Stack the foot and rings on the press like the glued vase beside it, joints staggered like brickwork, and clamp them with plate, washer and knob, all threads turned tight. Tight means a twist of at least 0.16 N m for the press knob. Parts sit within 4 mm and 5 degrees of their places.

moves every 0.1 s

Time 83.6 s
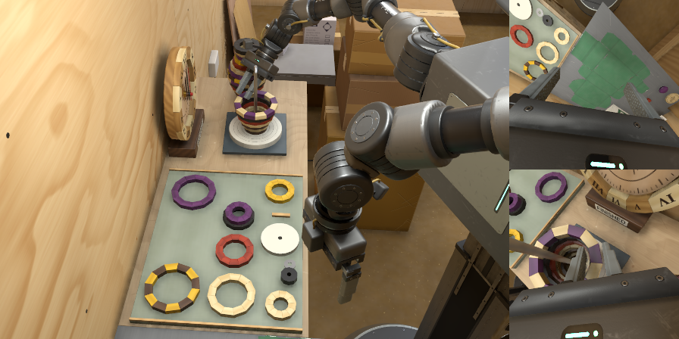C545 R493741571448572453432499573028e577658569 L531677366500600500537500407110e583574339

R505483505
R511469509
R515457512
R517450514
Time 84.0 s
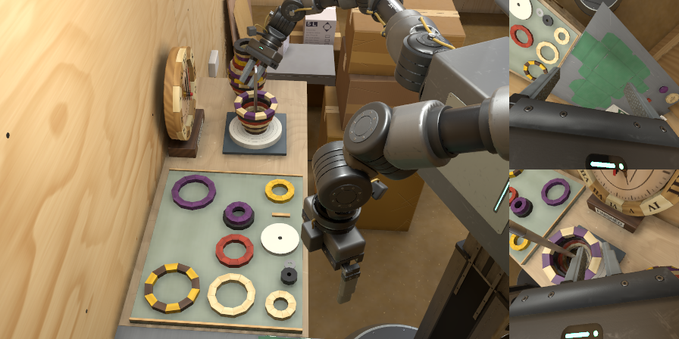C545 R496729575448572453432499574028e582652570 L531677366500600500537500407110e583574339

R516447514e515476502
R516447514e513475500
R516447515e511473500
R516449515
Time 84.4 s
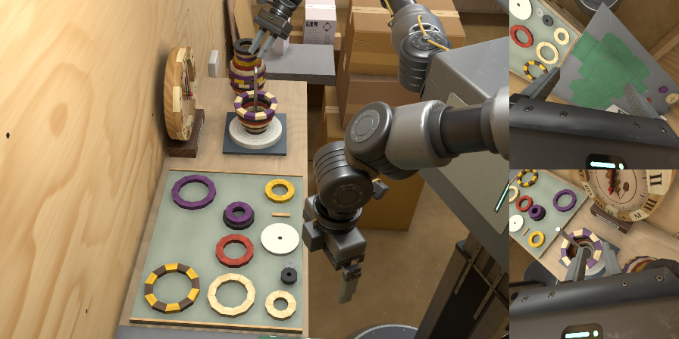C545 R503707581448572453432499574028e588641570 L531677366500600500537500407110e583574339

R515451512499500500497
R510461503
R503474491
R494493475
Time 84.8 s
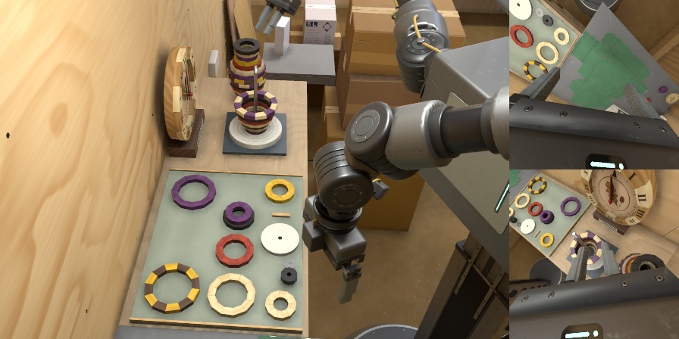C545 R507691582448572453432499574025e591632569 L531677366500600500537500407110e583574339

R486509462
R482518455500501500500
R481520453
R481520451e501525503
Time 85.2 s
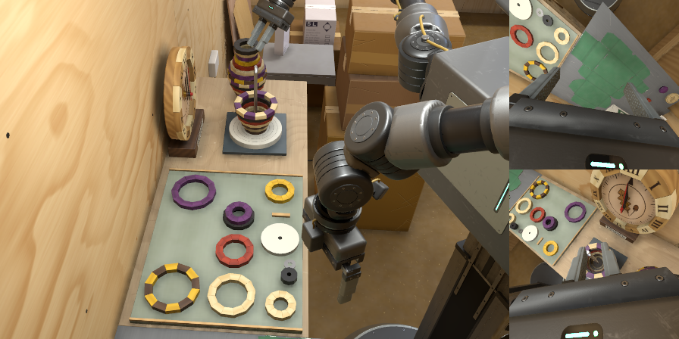C545 R501697565448572454433499574025e596640570 L531677366500600500537500407110e583574339

R481520450e494524502
R480520449499501501500
R480520450
R481521451500501500500
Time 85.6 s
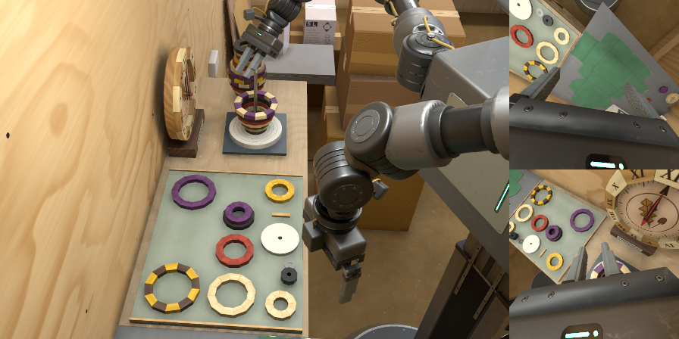C545 R492705544447571454434499575025e592648571 L531677366500600500537500407110e583574339

R481520451
R481520451500501500500
R481520451
R481520451
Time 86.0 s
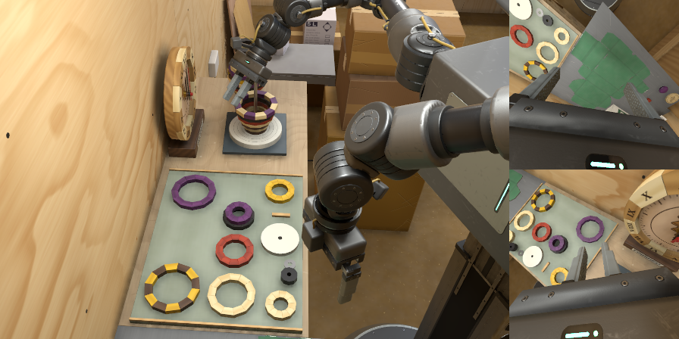C545 R484714523447571455435499576025e581651570 L531677366500600500537500407110e583574339

R481520451500501500500e461506493
R481521452
R480520452
R481521451499501500500
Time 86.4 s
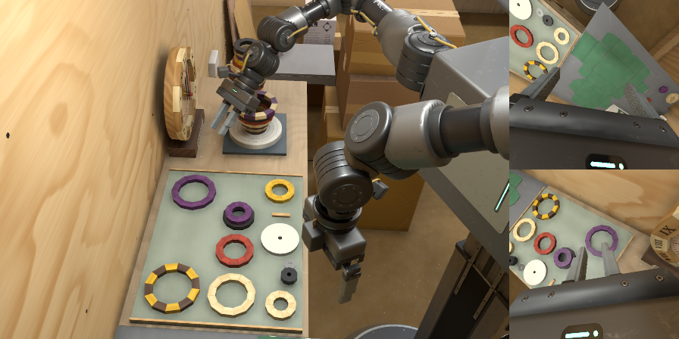C545 R476722503446571455435499576025e563652566 L531677366500600500537500407110e582573339

R481521450
R481521451
R481521451
R481520451500501500500
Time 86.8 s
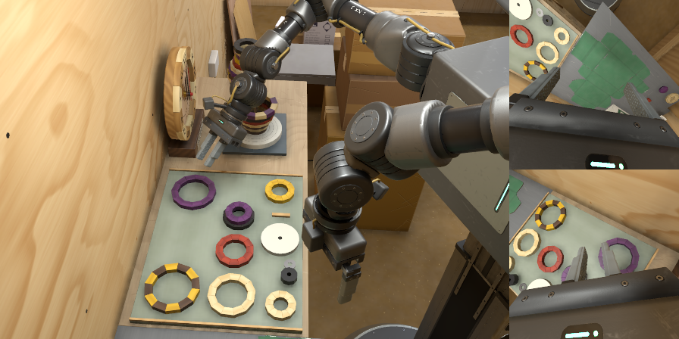C545 R468731482446571455436500577025e541652556 L531677366500600500537500407110e582573339

R481520451
R481520451500501501500
R481520450
R481520451500501500500e460511455
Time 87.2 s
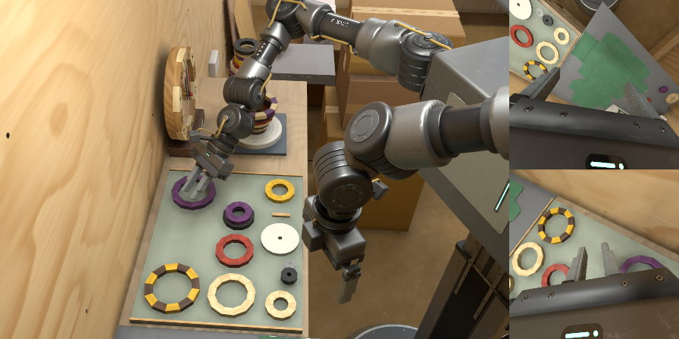C545 R459740462445571456437500578025e522657541 L531677366500600500537500407110e582573339

R481520451
R481520451
R481521451500501500500
R482522454
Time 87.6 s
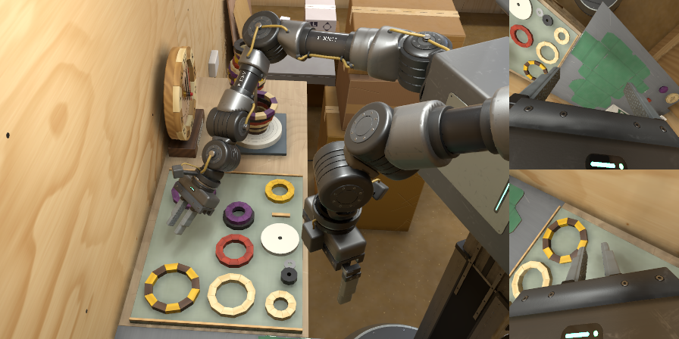C545 R451749441445571456438500578025e509663521 L531677366500600500537500407110e583574339

R483522459
R487522471
R491519483
R495513493
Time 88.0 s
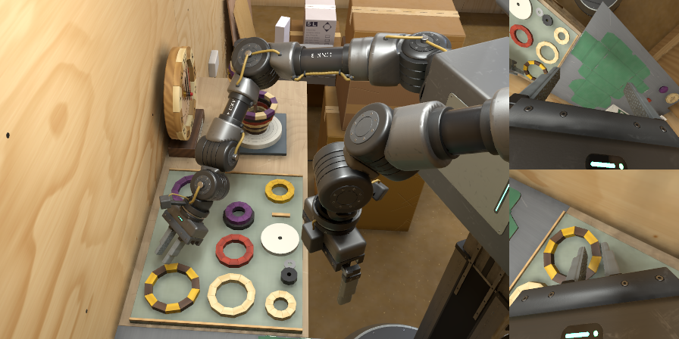C545 R445758428445571456438500579025e504670506 L531677366500600500537500407110e583574339

R498507498
hold
hold
hold
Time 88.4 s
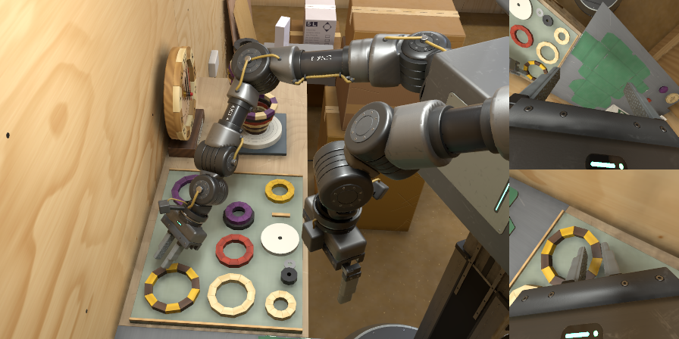C545 R445760428445571456438500579025e504672505 L531677366500600500537500407110e583574339

R498506498
R495512496
R494515496
R495515496
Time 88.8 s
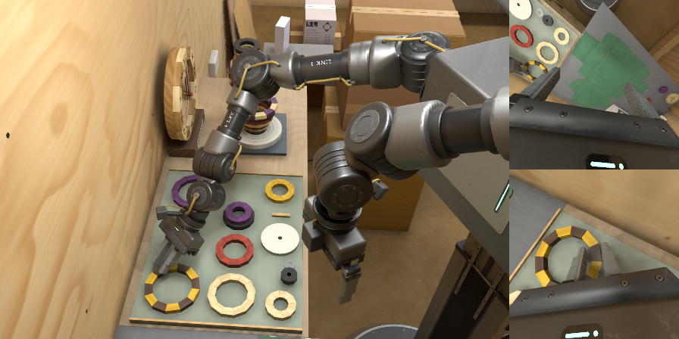C545 R443765426445571456438500579025e503675502 L531677366500600500537500407110e583574339

R497512498
R499507499
hold
hold
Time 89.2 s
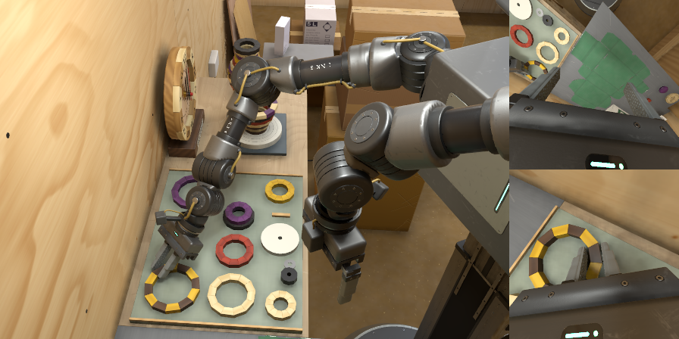C545 R442767426445571456438500579025e504677499 L531677366500600500537500407110e583574339

R500500500500500500475
R500500500
hold
hold
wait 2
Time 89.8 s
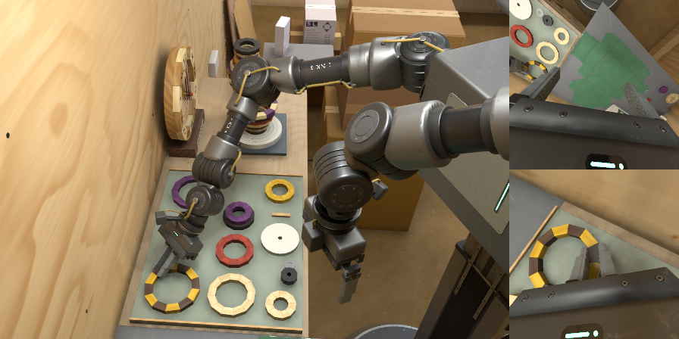C545 R442767426445571456438500579017e504677499 L531677366500600500537500407110e583574339

R501491501e498492502
R502482503e497485507
R505472514500501500500
R510468527
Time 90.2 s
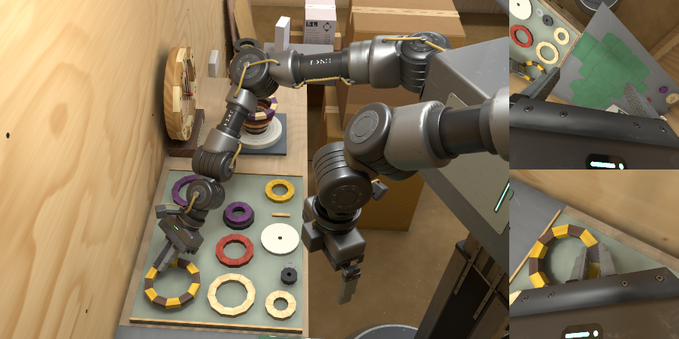C545 R443761428444571457439500579017e503672503 L531677366500600500537500407110e583574339

R514468540500502500500
R517474547
R518477550499502500500
R518477551
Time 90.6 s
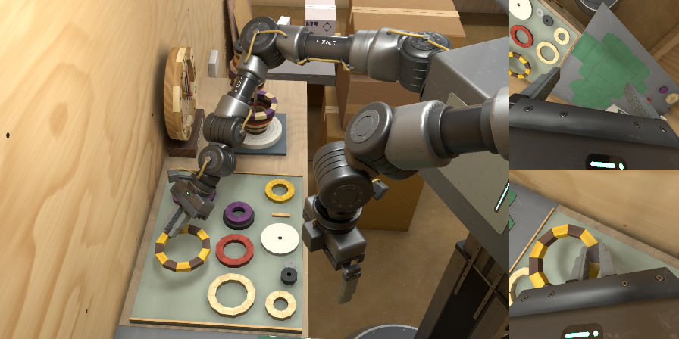C545 R450749446443571458441500581017e510663523 L531677366500600500537500407110e583574339

R517477550500502500500
R518478550
R518478549500502500500
R518478550
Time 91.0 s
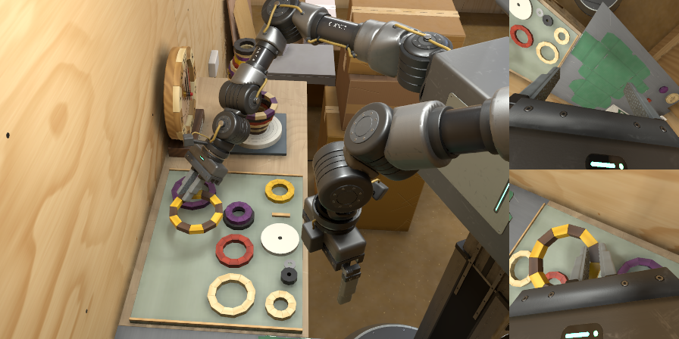C545 R457740467442571460443500582017e524657542 L531677366500600500537500407110e583574339

R517477550500502500500
R518478550500502500500
R518478550500502500500
R518478549500502500500
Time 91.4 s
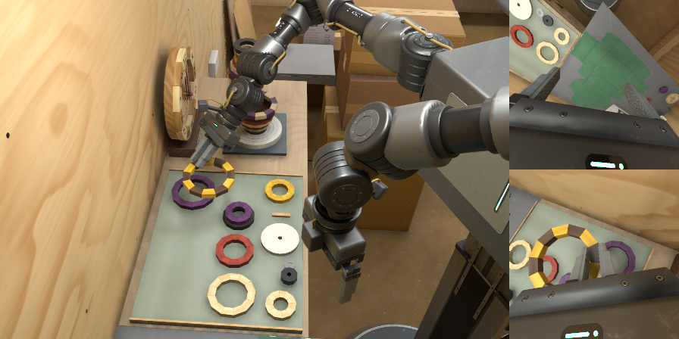C545 R465731488441571461445500584017e543653558 L531677366500600500537500407110e583574339

R518478550500502500500
R518478550
R518477551500502500500e551502517
R518478550500502500500e547505513
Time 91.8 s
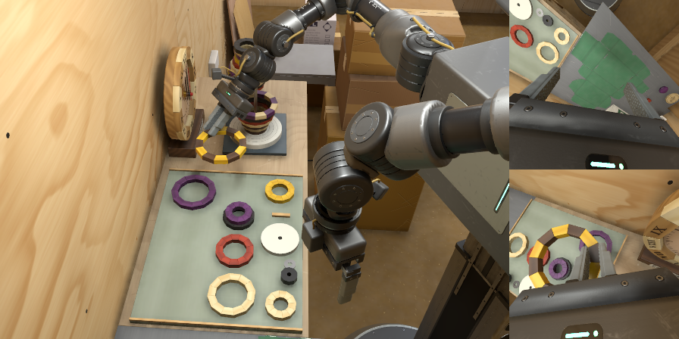C545 R472722509440571463447500585017e564651567 L531677366500600500537500407110e583574339

R517478549500502500500e544505510
R517478550500502500500
R518478550500502500500
R518478551500502499500
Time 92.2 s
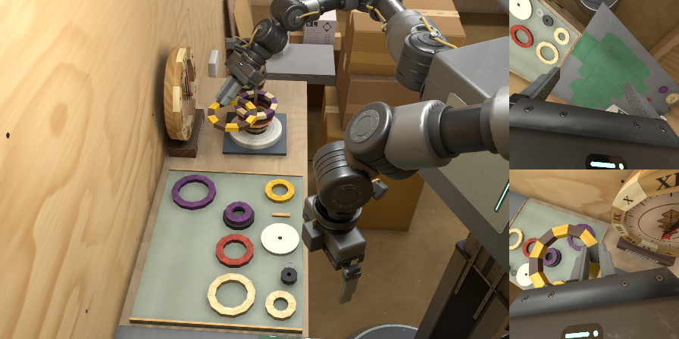C545 R480713530439571464449500586017e582652570 L531677366500600500537500407110e582574339

R517477550500502500500
R517478550500502500500e524496502
R518479550500502500500e522494500
R518480551500502500500e518492501
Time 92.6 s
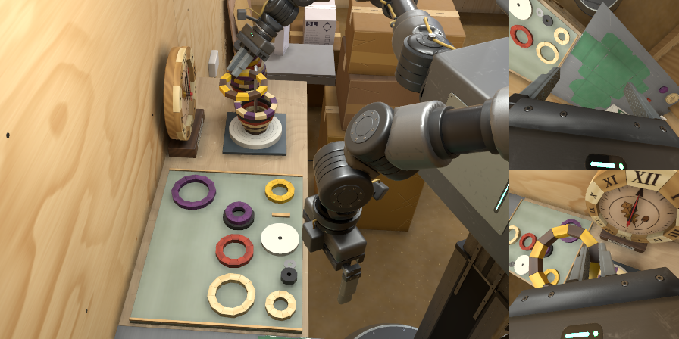C545 R487703551438571466452500588017e593650571 L531677366500600500537500407110e583574339

R518484550e513490500
R517490547500501500500e508491499
R512500536
R508508524
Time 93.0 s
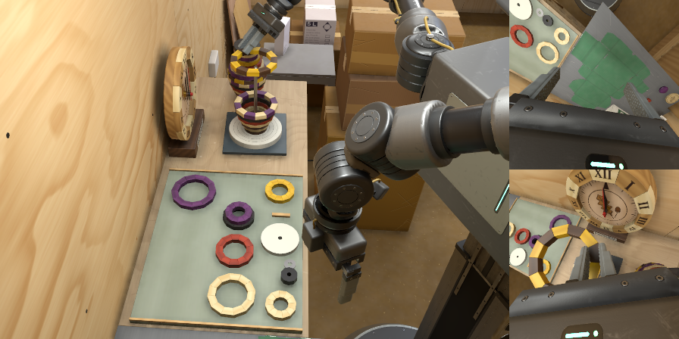C545 R494699570437570466453500588017e597647570 L531677366500600500537500407110e583574339

R504509511
R502506504
R500503500
hold
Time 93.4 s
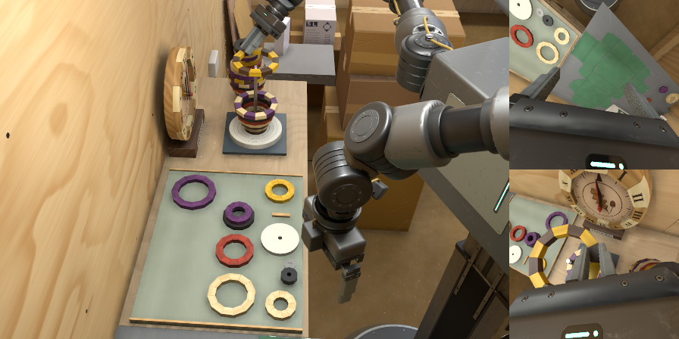C545 R495702574437571467453500588017e597647570 L531677366500600500537500407110e583574339

hold
hold
R500505500
R500514500
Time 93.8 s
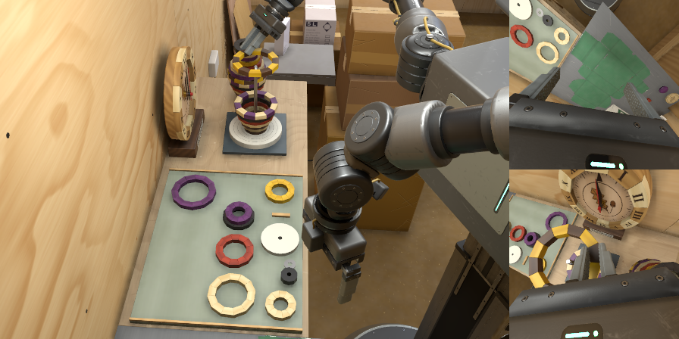C545 R495703573437571467453500588017e597647570 L531677366500600500537500407110e583574339

R500527499500500499500
R500538499
R501545500e495518500
R501548500501500500500e494522500
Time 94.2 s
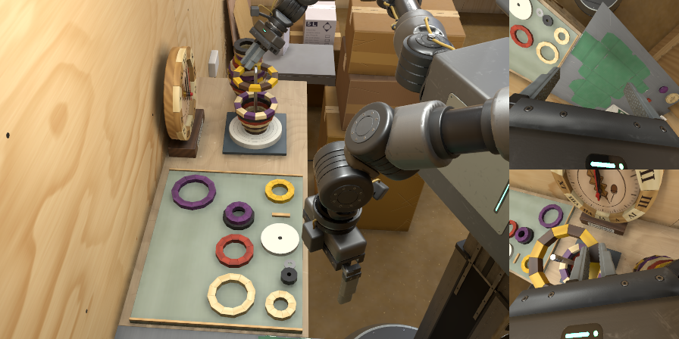C545 R495717573438571467453500588017e595652570 L531677366500600500537500407110e583574339

R500545500
R500539499
R501529499
R501519499
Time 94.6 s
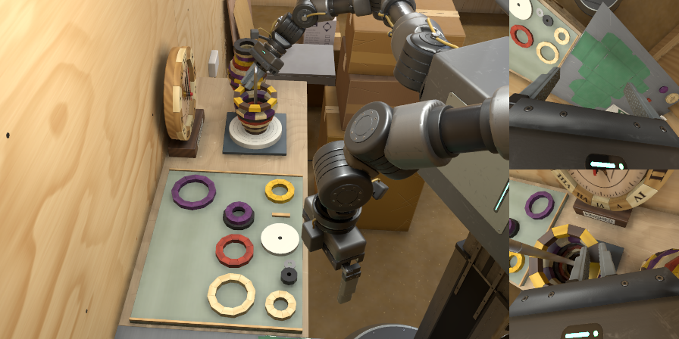C545 R495734573438571467453500588017e592659570 L531677366500600500537500407110e583574339

R501510500
R501505500500500500511
hold
hold
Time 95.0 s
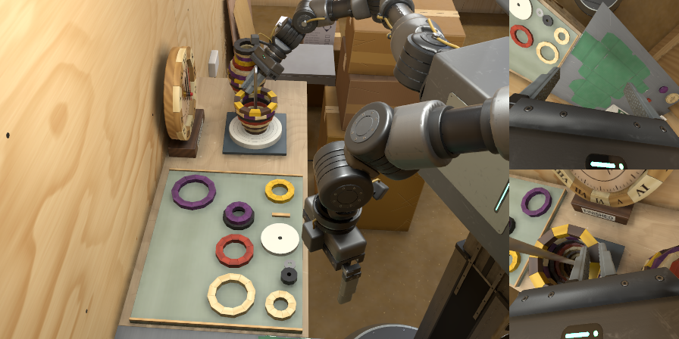C545 R495737573438571467453500588020e591660570 L531677366500600500537500407110e583574339

hold
hold
hold
R503492501
R506483503
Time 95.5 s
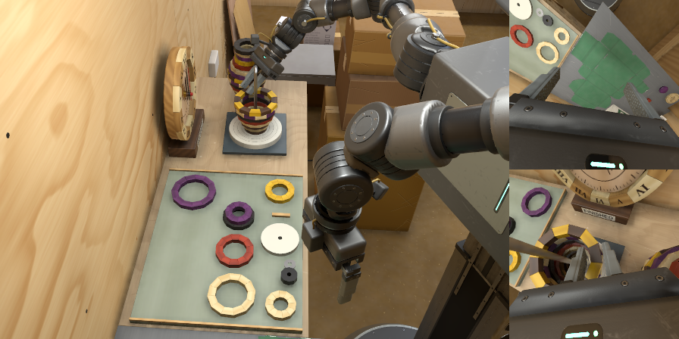C545 R495736573438571467453500588028e592659570 L531677366500600500537500407110e583574339

R512469506e516487501
R517457508e521483501
R520450509
R520447510
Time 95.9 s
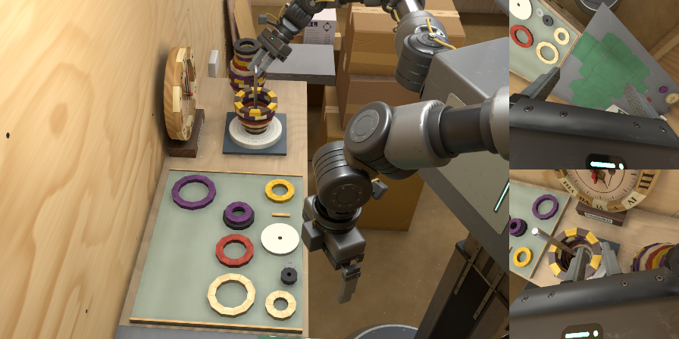C545 R502720577438571468453499588028e600652570 L531677366500600500537500407110e583574339

R519448510
R519448509
R519449509e516474496
R517452508500500500497e511476495
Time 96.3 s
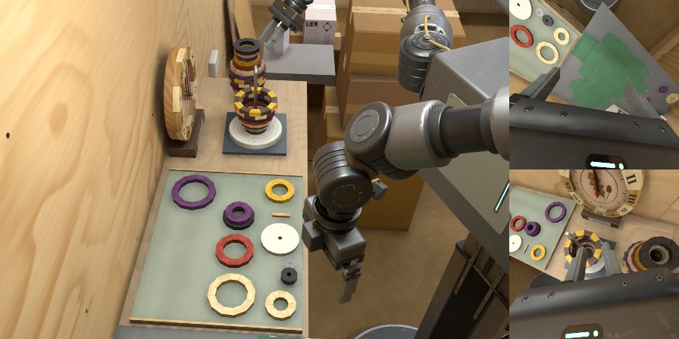C545 R510698581438572468453499588028e608640569 L531677366500600500537500407110e583574339

R511463502e508482496
R503477494499501500500e506492498
R491498482499502500500
R481515471500503500500
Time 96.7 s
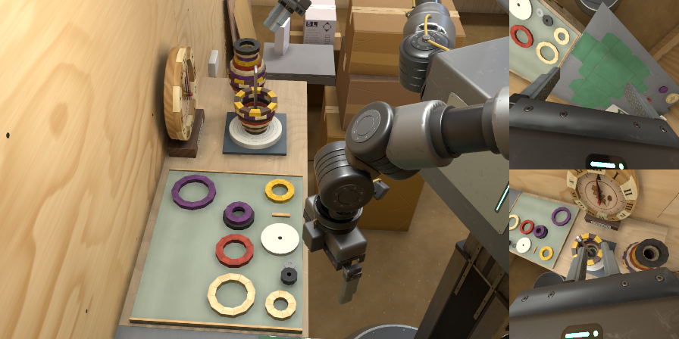C545 R512688579438572468454500589025e610637568 L531677366500600500537500407110e583573339

R475526464500503500500
R473528462500503500500
R472529461500503500500
R473529461500504501500e483522503
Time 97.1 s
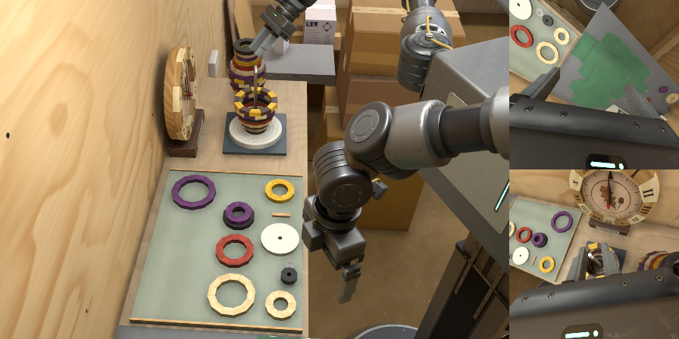C545 R501700563437572471458500591025e606645569 L531677366500600500537500407110e583574339

R473530460499504501500e479521504
R472529460500503500500e473517502
R473529461500503500500 Le501501500
R472528461500503501500e468508501
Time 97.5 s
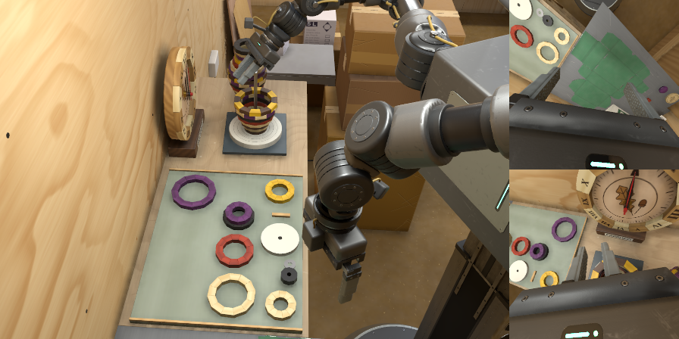C545 R489712547435571474463500593025e596653570 L531677366500600500537500407110e582573339

R473531461500504500500e463505500
R473529460500504500500e457501498
R473529460500503500500e453503495
R473530461500503500500
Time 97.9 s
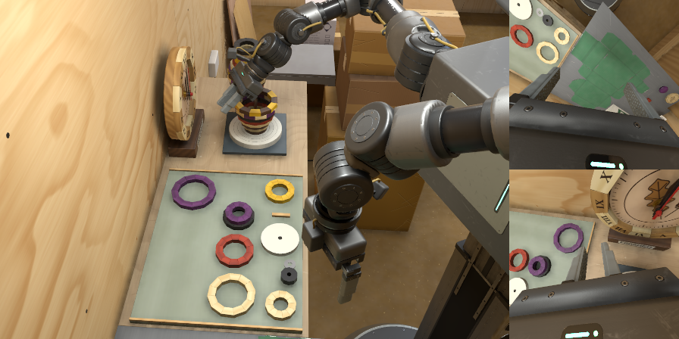C545 R477724530433571477468500595025e578655570 L531677366500600500537500407110e583574339

R472530461500504500500
R473530463500504500500
R474533465500503501500
R476539469500503501500
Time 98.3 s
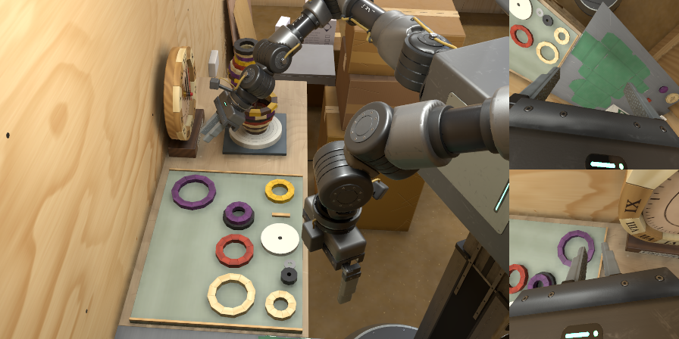C545 R465738515432571481473500596025e553653563 L531677366500600500537500407110e583574339

R480544478e451512473 Le500500499
R483546486
R489541494
R491528497
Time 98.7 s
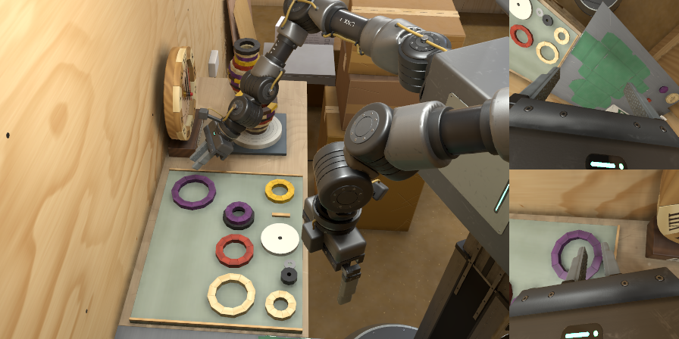C545 R458755508432571482474500597025e536659552 L531677366500600500537500407110e583574339

R496515500
R499508500
R500503500500500500500
hold
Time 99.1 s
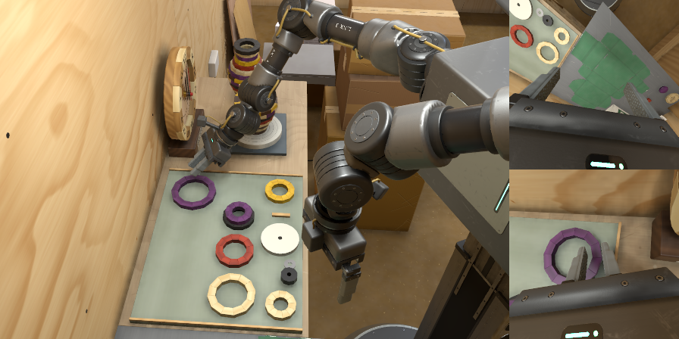C545 R457760508432571482474500597025e533662550 L531677366500600500537500407110e583574339

hold
hold
R497505500
R494511499
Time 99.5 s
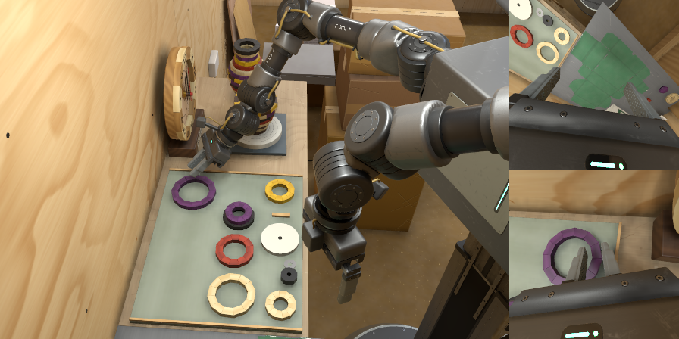C545 R456761508432571482474500597025e533662549 L531677366500600500537500407110e583574339

R493515498
R494515498
R496512498
R499507500
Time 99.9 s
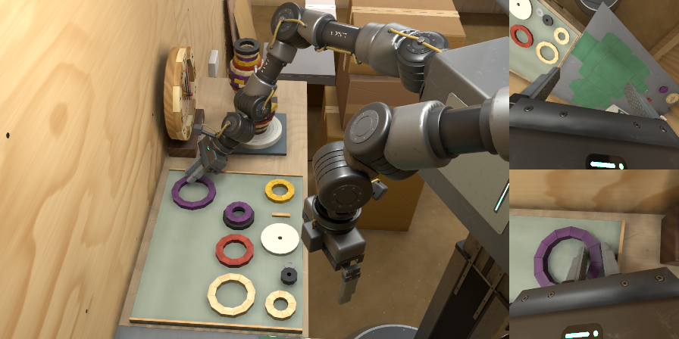C545 R454767507432571482474500597025e529666545 L531677366500600500537500407110e583574339

R500502500
hold
hold
R500499500500500500475
